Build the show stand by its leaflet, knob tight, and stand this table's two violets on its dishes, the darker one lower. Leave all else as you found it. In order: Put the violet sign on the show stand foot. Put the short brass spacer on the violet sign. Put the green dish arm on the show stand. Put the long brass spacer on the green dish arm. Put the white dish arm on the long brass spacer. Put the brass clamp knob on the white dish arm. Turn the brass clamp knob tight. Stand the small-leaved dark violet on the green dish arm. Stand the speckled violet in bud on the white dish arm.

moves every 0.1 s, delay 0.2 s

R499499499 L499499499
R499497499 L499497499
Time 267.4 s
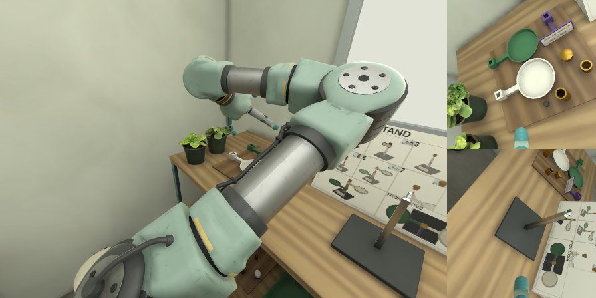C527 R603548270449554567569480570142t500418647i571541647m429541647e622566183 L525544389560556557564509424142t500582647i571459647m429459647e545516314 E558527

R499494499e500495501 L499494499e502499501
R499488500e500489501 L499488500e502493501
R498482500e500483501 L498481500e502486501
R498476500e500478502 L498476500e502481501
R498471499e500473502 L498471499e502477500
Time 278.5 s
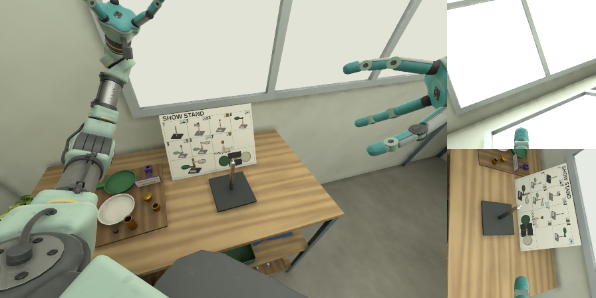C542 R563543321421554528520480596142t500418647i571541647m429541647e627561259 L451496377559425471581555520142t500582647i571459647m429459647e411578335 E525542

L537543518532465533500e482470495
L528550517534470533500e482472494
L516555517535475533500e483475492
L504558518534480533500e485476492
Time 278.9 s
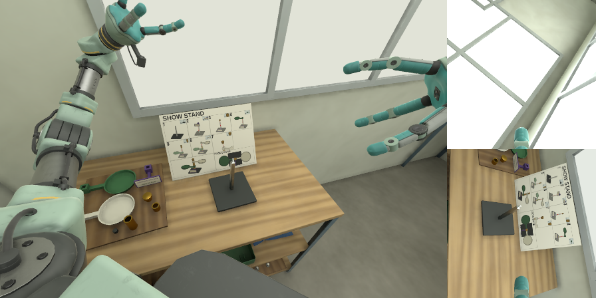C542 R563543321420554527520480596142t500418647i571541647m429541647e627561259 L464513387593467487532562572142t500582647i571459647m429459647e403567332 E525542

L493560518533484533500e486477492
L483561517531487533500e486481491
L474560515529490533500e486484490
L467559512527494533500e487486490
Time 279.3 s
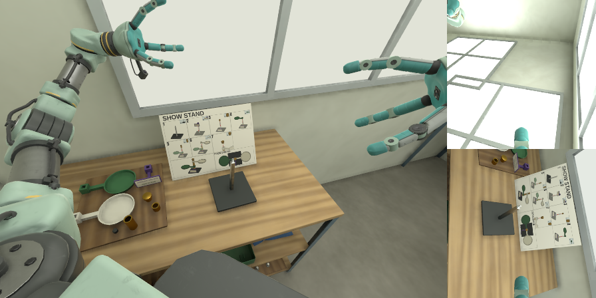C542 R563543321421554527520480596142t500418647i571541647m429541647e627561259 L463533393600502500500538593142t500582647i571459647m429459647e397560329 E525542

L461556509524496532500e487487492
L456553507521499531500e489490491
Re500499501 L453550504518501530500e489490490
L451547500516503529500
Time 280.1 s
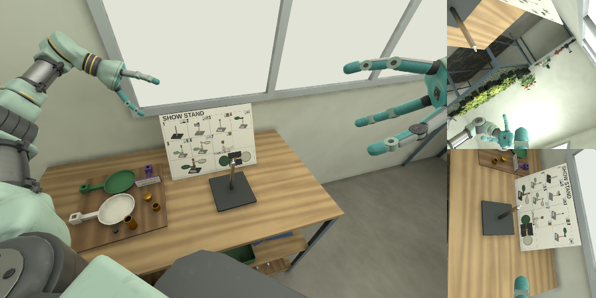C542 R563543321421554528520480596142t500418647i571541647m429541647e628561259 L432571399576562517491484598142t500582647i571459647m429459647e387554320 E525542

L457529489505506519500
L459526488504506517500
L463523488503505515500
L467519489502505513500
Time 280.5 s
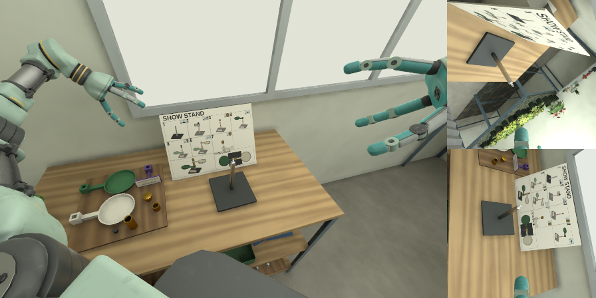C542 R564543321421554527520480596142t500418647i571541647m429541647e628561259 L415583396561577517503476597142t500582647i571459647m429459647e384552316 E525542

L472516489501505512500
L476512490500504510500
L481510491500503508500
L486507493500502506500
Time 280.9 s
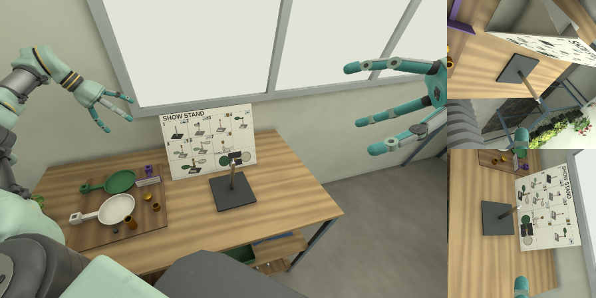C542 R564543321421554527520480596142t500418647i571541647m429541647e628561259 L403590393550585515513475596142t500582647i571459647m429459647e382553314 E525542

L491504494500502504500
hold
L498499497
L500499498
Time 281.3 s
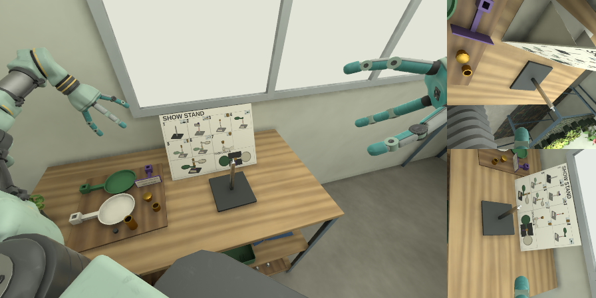C542 R564543321421554527520480596142t500418647i571541647m429541647e628561259 L400592391546587514516476596142t500582647i571459647m429459647e381553313 E525542

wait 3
L501498498
L501497497
L502496496
hold
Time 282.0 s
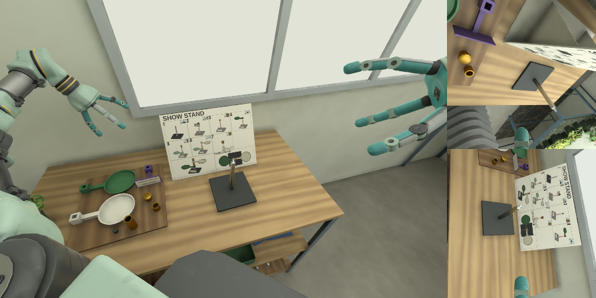C542 R564543321421554527520480596142t500418647i571541647m429541647e628561259 L400593391546588514516476596142t500582647i571459647m429459647e381553313 E525542

hold
hold
L500500498t500499500i499500500m501500500
L500511498t500491500i492505500m508505500
L500525498t500488500i490506500m510506500
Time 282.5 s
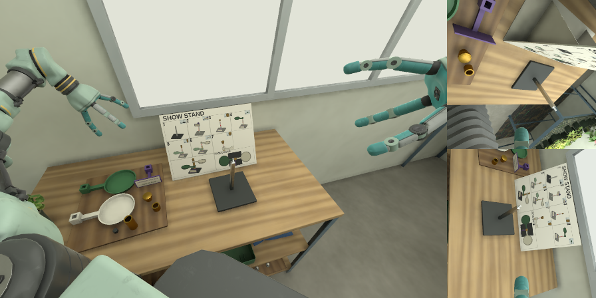C542 R564543321421554527520480596142t500418647i571541647m429541647e628561259 L400592391546588514516476596142t500582647i571459647m429459647e381553313 E525542

L501545498t500489500i490506500m510506500
L501561499t500492500i491505500m509505500
L500572499t500494500i490505500m510505500
L500577499t500495500i491505500m510505500e507517508
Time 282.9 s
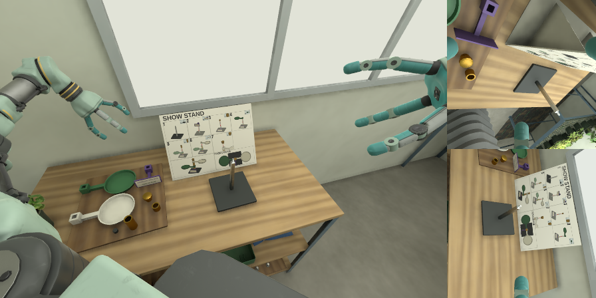C542 R564543321421554528520480596142t500418647i571541647m429541647e628561259 L400603391546588514516476596122t500569647i560466647m440466647e380556312 E525542

L500577498501500500500t500495500i491506500m509506500
L500573498t500493500i491506500m509506500
L500560498t500492500i490506500m510506500
L500545498t500492500i490505500m510506500
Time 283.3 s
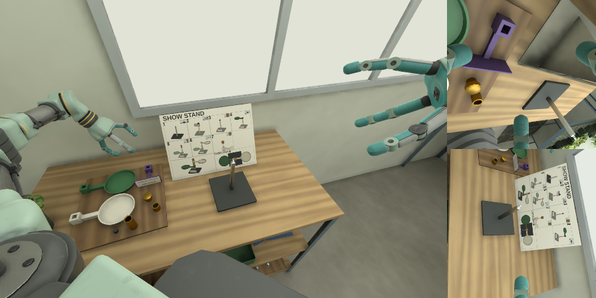C542 R564543321421554527520480596142t500418647i571541647m429541647e628561259 L400633391546587514516476596096t500560647i547473647m453473647e382563315 E525542

L500525498t500492500i490506500m510506500
Lt500492500i489506500m511506500
Lt500492500i491505500m506503500
Lt500489500i495503500m505503500
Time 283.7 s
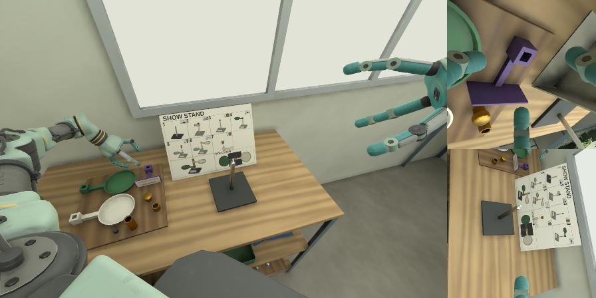C542 R564543321421554527520480596142t500418647i571541647m429541647e628561259 L400645391546587514516476596074t500551647i536479647m464479647e385568317 E525542

Lt500488500i497502500m503502500
Lt500498499i497502499m503502499
Lt500493498i489506496m512507496
Lt500496500i491505500m500500499
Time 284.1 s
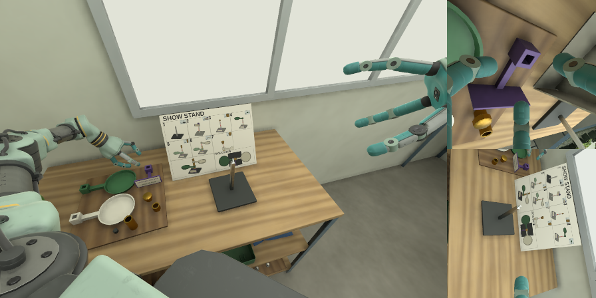C542 R564543321421554528520480596142t500418647i571541647m429541647e628561259 L400645391546587515516476596055t500538647i529483647m470483647e385568317 E525542

Li492505502m497498501
Li493504502
hold
Li496502499
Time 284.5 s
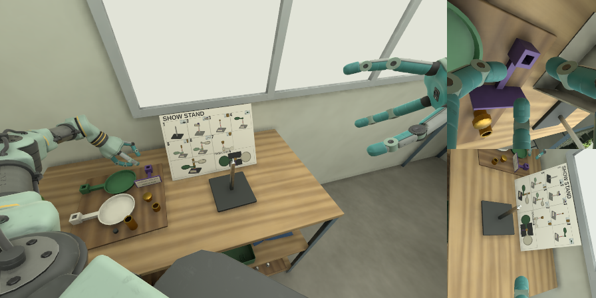C542 R564543321421554527520480596142t500418647i571541647m429541647e628561259 L400645391546587515516476596044t500534647i520489647m472484646e385568317 E525542

hold
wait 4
L505507499
L510515500
L514523501500499500500
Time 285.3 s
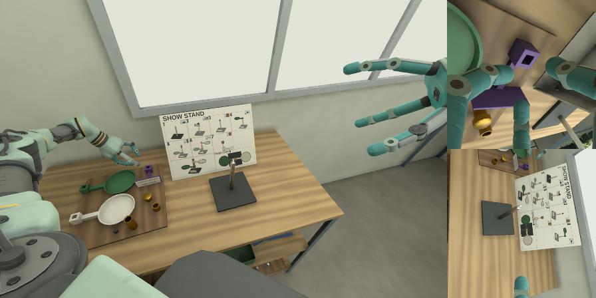C542 R564543321421554527520480596142t500418647i571541647m429541647e628561259 L400645391546588515516476596041t500534647i515491647m471483647e385568317 E525542

L515525502
L513523502
L512521501
L509517501
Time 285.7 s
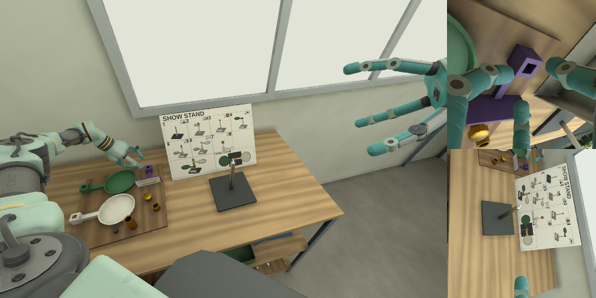C542 R564543321421554527520480596142t500418647i571541647m429541647e628561259 L405654392546587515515476596041t500534647i515491647m471483647e389573320 E525542

L509515500
L506509500
hold
hold
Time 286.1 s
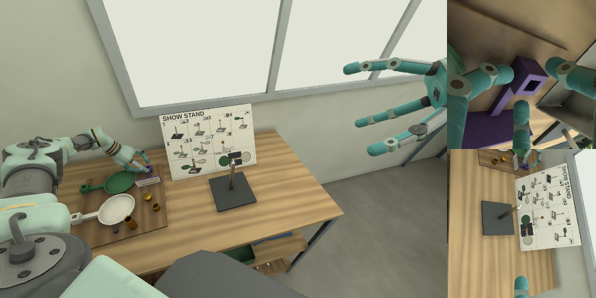C542 R563543321421554527520480596142t500418647i571541647m429541647e628561259 L407660393546587515515476596041t500534647i515491647m471483647e392577321 E525542

hold
Lt500491500m505503500
Lt500493501m504502501
Lt500493501m505503501
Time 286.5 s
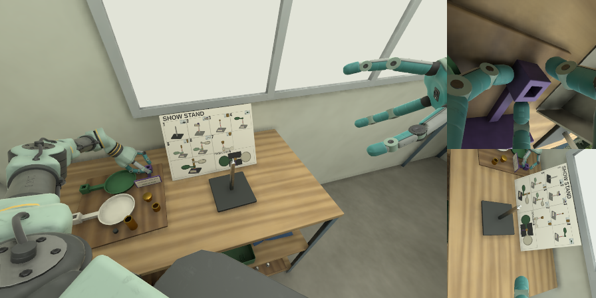C542 R563543321421554528520480596142t500418647i571541647m429541647e628561259 L407661393546588515515476596039t500532647i515491647m472484647e392577322 E525542

Lt500492501m506503500
Lt500491500m507504499
Lt500490499m507504499
Lt500489498m507505498
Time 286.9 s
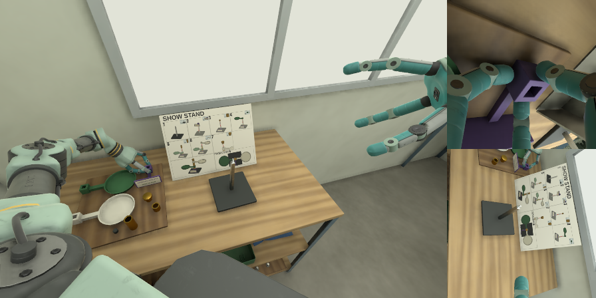C542 R563543321421554527520480596142t500418647i571541647m429541647e628561259 L408660393546587515515476596029t500523649i515491647m478486648e392577322 E525542

Lt500489497
Lt500489497
Lm507507498
hold
Lm507508497
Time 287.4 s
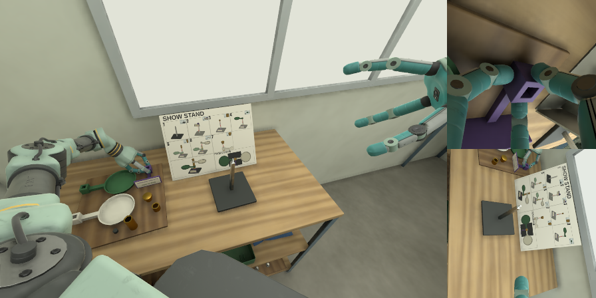C542 R563543321421554527520480596142t500418647i571541647m429541647e628561259 L407660393546587515515475596027t500519649i515491647m478484648e392577322 E525542

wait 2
L501488497
L502474497
L508455496
L517441494
L531437490
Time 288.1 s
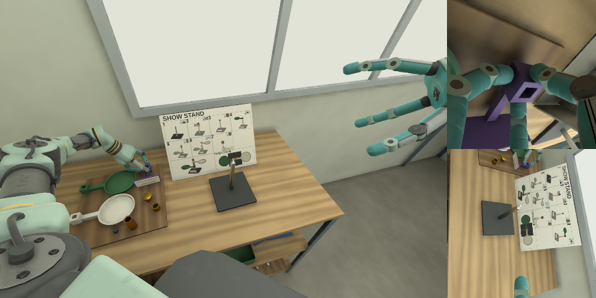C542 R563543321421554527520480596142t500418647i571541647m429541647e628561259 L409651393546588515515476596026t500518649i515491647m478483648e389572319 E525542

L544439487
L554445484500501499500
L559450484
L563457483
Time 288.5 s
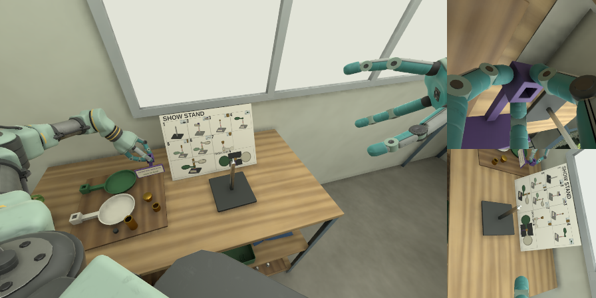C542 R564543321421554527520480596142t500418647i571541647m429541647e628561259 L424631389546587515515475596026t500518649i515491647m478483648e381562313 E525542

L566462482500501500500
L568467480
L570470480e514495518
L571473480e518494522
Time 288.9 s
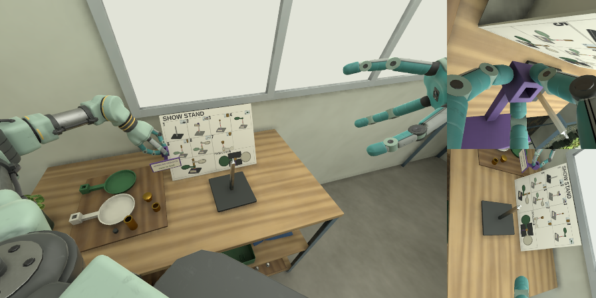C542 R563543321421554527520480596142t500418647i571541647m429541647e628561259 L443620384546588515516475595026t500518649i515491647m478483648e381560314 E525542

L572474480500501499500
L572476480
L572477480
L572477480500501500500
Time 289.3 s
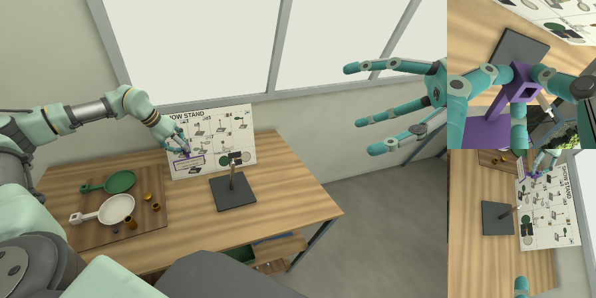C542 R563543321421554527520480596142t500418647i571541647m429541647e627561259 L468611377546587515517475595026t500518649i515491647m478483648e388557321 E525542

L572479480
L571483480
L567489481
L549502485
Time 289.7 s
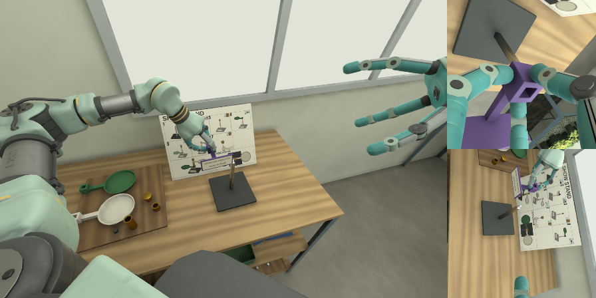C542 R563543321421554527520480596142t500418647i571541647m429541647e627561259 L492605371546587514518475595026t500518649i515491647m478483648e401556332 E525542

L529513491
L511515495
L503508497500501499500
hold
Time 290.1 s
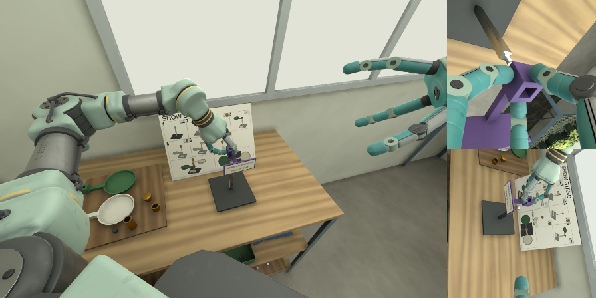C542 R563543321420554527520480596142t500418647i571541647m429541647e627561259 L505607367546587514518475595026t500518649i515491647m478483648e410558338 E525542

L499499499
hold
hold
hold
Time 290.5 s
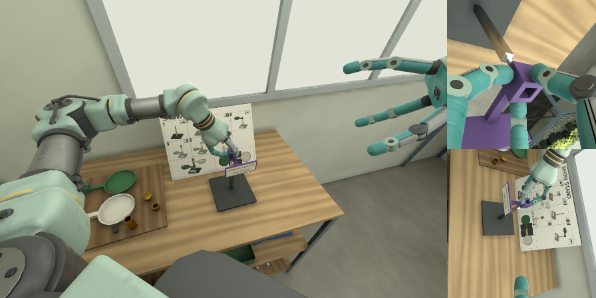C542 R563543321421554528520480596142t500418647i571541647m429541647e627561259 L505608367547587514518475595026t500518649i515491647m478483648e410559338 E525542

hold
L499499499
hold
L499499499
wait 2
